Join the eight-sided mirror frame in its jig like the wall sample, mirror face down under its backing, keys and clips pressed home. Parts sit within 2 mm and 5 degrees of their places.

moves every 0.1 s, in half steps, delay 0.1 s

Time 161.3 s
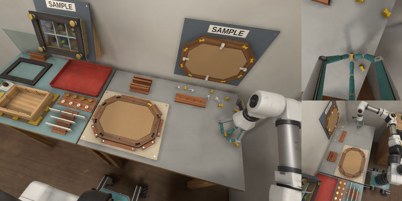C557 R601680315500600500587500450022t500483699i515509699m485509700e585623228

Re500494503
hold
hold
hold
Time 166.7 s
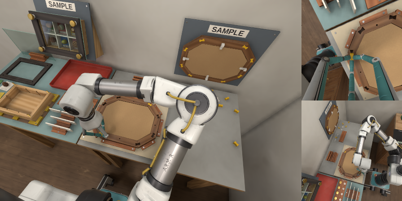C557 R447672312500600500592500540005t500491699i508505699m493504699e534587300

R497508500
R498508499t500509497m514492493
R498508499
R497508497
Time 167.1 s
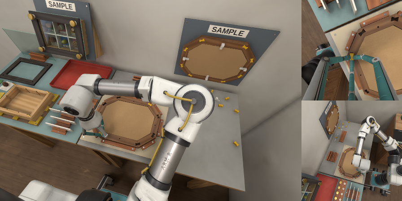C557 R446674313500600500592500540005t500491699i508505699m493504699e533587301

R498510499
hold
hold
Rm512493494
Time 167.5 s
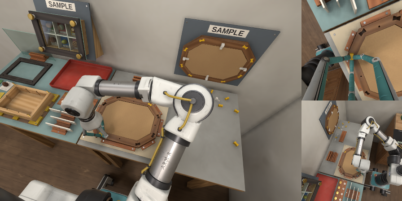C557 R446676313500600500592500540005t500490699i508505699m494504699e533588302

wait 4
R498500499
hold
hold
Rt500505499i493496498m506496498
Rt500501500i500500501m500500501
Rt500499500i501501500m499501500
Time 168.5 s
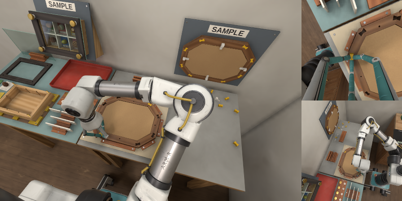C557 R446676313500600500592500540006t500490699i508505699m493504699e533588302

Rt500498500i501501500m499501500
Rt500498499i502501499m498501499
Rt500497500i503501500m498502500
Rt500496500i504502500m496503500
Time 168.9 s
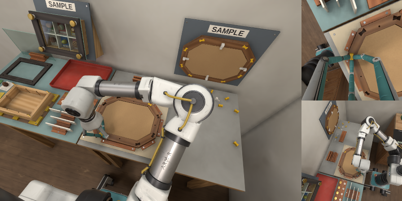C557 R446676313500600500592500540010t500488699i510506698m491505698e533588301

Rt500495500i505503500m496503500
Rm496502500
Rm497501500
R498492499t500498501i502502501m496502501
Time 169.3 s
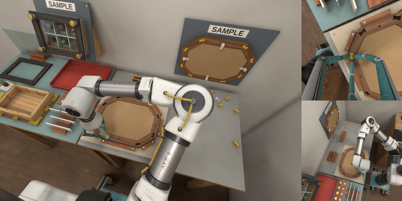C557 R446676313500600500592500540019t500483698i514508698m488507698e533588302

R501480498t500501500i498499500m502499500
R515468497500502500500t500506499i491495498m509495498
R538462496t500510497i486492495m515492495
R572468493498506499500t500498501i502501501m496502501e574502450
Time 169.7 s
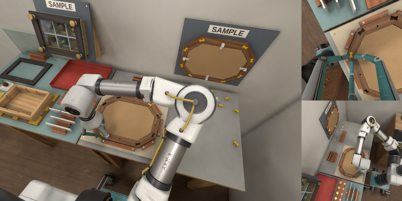C557 R447673313500600500592500540011t500486698i510506697m492505697e534587301

R607480491498508499500e604516431
R637490491498508499500e623530411
R655496490500510500500e635544391
R665498488500510500500e632556379
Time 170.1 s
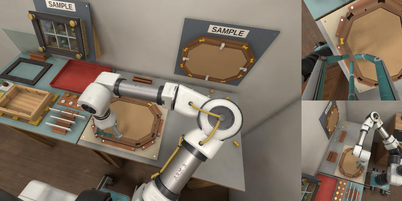C557 R465670312500600500593500536020t500483699i514508699m486508699e548589291

R668498488501512498500e626562368
R671498488500512497500e612566362
R669498489500510497500e599570359
R669498489498510499500e584574359
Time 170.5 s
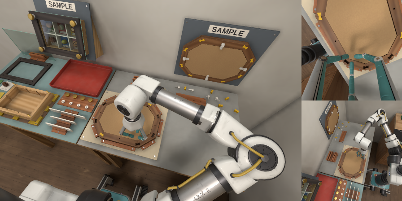C557 R492670310499600500595501530021t500483699i514508699m485508699e568598270

R668498488498510499500e570572360
R669500487500512497500
R668500488500512497500
R671498488500512497500
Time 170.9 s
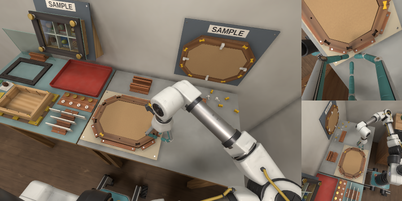C557 R519670308499600500597501525021t500483699i514508699m485508699e580609248

R671498488500512497500
R671498488500510497500
R669498489500510497500
R669498489500510497500
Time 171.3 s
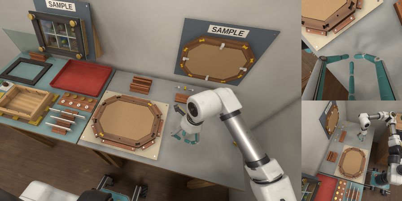C557 R547670307499600500598501519021t500483699i514508699m485508699e584619231

R671498488500512497500
R671498488500512497500
R671498488500512497500e501514472
R668498488500512497500e500506484
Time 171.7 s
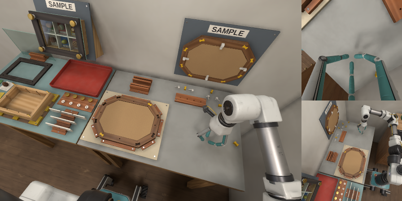C557 R574670305499600500599501513021t500483699i514508699m485508699e585625222

R668498488500512497500e501500496
R654508489500510497500e502498504
R634522491500508497500e502500507
R600532493500506497500e502502507
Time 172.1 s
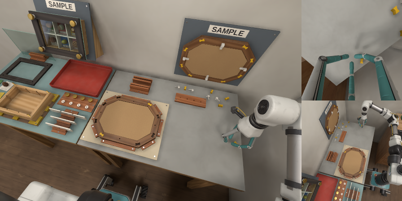C557 R601671304499600500600501507021t500483699i514508699m485508699e585626220

R565536495e502506504
R534528497e502506501
Re502504501
R504504498
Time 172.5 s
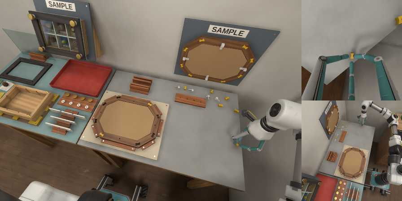C557 R612677303499600500600501504021t500483699i514508699m485508699e585626221

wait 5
R496496499
R496494499
hold
hold
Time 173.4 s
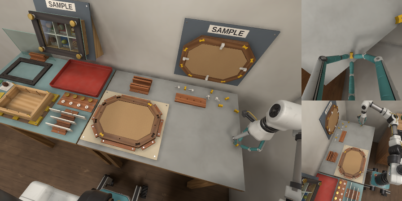C557 R612677303500600500600500504021t500483699i514508699m485508699e585627220

hold
hold
R497508497
R497520495
R497528495
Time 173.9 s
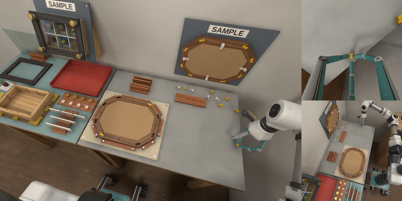C557 R612677303500600500600500504021t500483699i514508699m485508699e585627220

R495526496
R496516499
R496508499
hold
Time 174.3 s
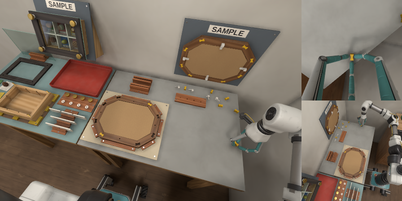C557 R612682303500600500600500504021t500483699i514508699m485508699e585628219

hold
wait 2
Rt500504500i497498500m503498500
hold
Rt500504500i496498500m503498500
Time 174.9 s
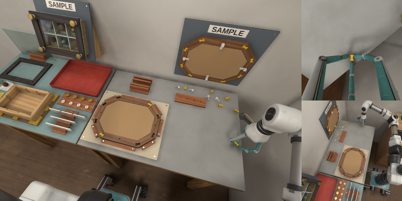C557 R612682303500600500600500504020t500483699i514508699m486508699e585628219

Rt500504500i496498500m503498500
Rt500504500m503498500
Rt500504500i497498500m503498500
Rt500499500i501500500m504498500
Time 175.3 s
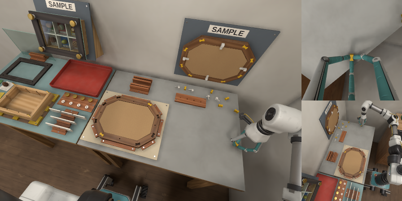C557 R612682303500600500600500504010t500489699i509505699m490506699e585628219

Rt500503499i496497499m504498499
Rt500507497i490494496m509495496
Rt500511496i486493494m511494494
Rt500508497i490495496m508496496
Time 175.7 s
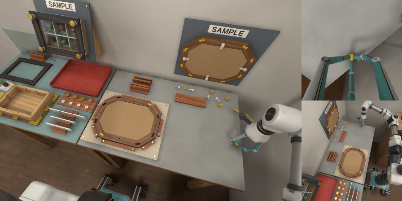C557 R612682303500600500600500504007t500490699i509505699m492504699e585628219

Rt500507498
R490488499
R479474500
R451452505500502500500
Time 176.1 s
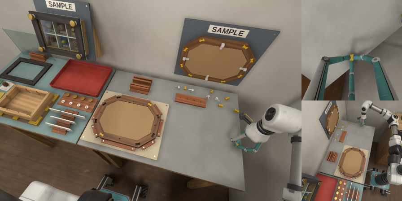C557 R612682303500600500600500504006t500491699i508505699m492504698e585628219

R417426508500506500500
R381420514500508500500
R352430516500510500500
R335454517500512500500
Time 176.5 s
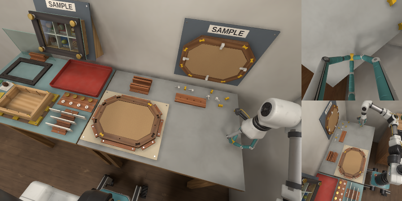C557 R601673304500600500600500502006t500491699i508505699m492504698e585627220

R328476519500512500500i491493496m509495497
R324488518499512502500t500508497i489492495m510494496
R323494520500512503500t500510497i488491495m511494496
R323496520500512503500t500510496i487491494m512493495
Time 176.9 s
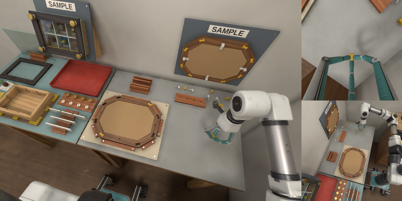C557 R575667308501600500600499496006t500490699i508505699m492504698e585624224

R323498520500512503500
R322498521500512503500
R321498518500514503500
R321498518500514503500t500509497i488492495m510494496
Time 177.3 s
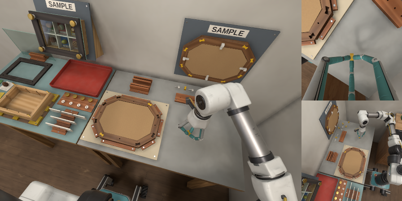C557 R547667311501600500599499489006t500491698i508505699m493504698e584620235

R323498520499514502500t500507498i490493496m509495497
R323498520499512502500t500506498i491494496m507496497
R323498520502512501500
R321498518502512501500
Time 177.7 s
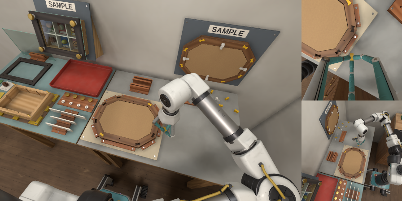C557 R520667315501600500598499482006t500490699i508505699m492504698e580614254

R321498518502512501500
R323498520500512503500
R323498520500514503500
R323498520500514503500
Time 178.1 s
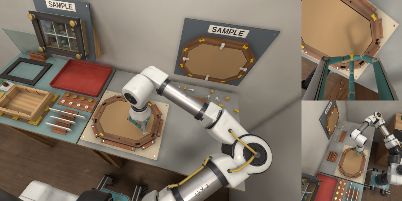C557 R492667319501600500597499476006t500490699i508505699m492504698e568607278

R323498520500512500500
R323498520500512500500e357368560
R324498518502512501500e346360542
R335496517502514501500e352380532
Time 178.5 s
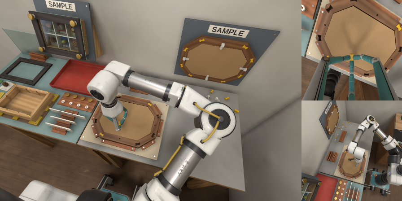C557 R464667323501600499595499470006t500490699i508505699m492504698e548600297

R352500516502512501500t500508497i489492495m509495497
R386510516502508501500t500510497i487492494m511494496
R423516510502506501500i486491494
R455516504t500506498i491494496m507496497
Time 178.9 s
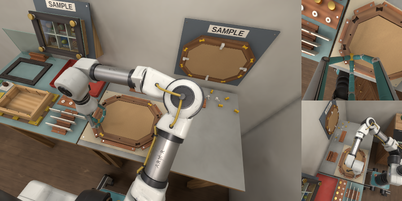C557 R440668326501600499593499463006t500491699i508505699m492504698e524584304

R479512500
R490506499
R496502499502500501500
hold
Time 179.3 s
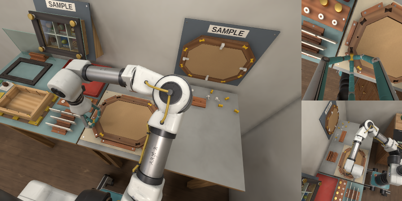C557 R434670326500600500592500462006t500490699i508505699m492504698e520584306

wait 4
R497500497
hold
hold
R495508515500494500500
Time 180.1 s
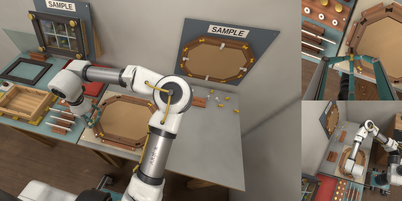C557 R434670326500600500592500462006t500490699i508505699m492504698e520585306

R495514527500490500500
R495518527500490500500
R496516517
R496510507
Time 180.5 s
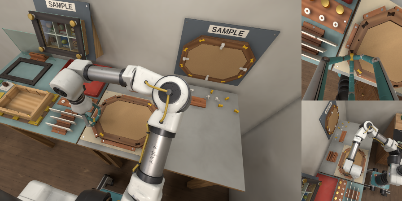C557 R434672329500600500594500465006t500490699i508505699m492504698e519587307

R497506503
R497506500
R498508499
R497510497
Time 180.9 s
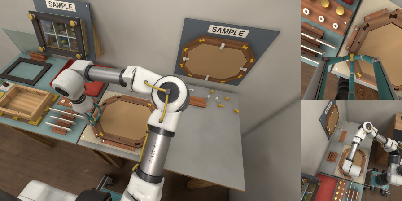C557 R434674331500600500594500467006t500490699i508505699m492504698e519588308

R498510499
hold
Rt499507498i491493496m507497498
R497500497
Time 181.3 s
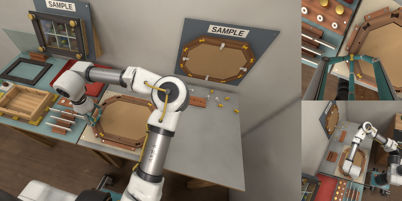C557 R434676331500600500594500467006t500490699i508505699m492504698e519589309

hold
hold
Rt500503499i495496498m504498499
Rt500499500i499500500m499500500
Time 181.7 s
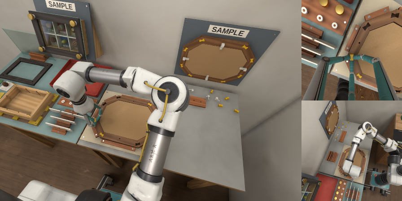C557 R434676331500600501594500467006t500490699i508505699m492505699e519589309

Ri501500500
R498500499t500498500i501501500m498501500
Rt500498500i502501500m498501500
Rt500497500i503502500m497502500
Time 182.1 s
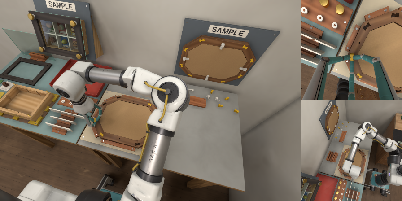C557 R434676331500600501594500467009t500489699i509505699m491505699e519589309

Rt500495500i506503500m495504500
Rt500494501i506504501m494504501
Rt500494501i506503501m494504501
Rt500495501
